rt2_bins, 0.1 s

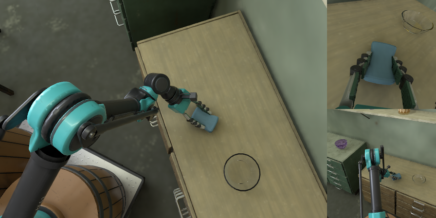R 543 577 647, 81 -2 -59, -2 -100 1, 50. Camera 494 337 1626, -11 20 -97, 90 44 -1

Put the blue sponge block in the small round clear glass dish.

0 128 137 128 129 129 130 149
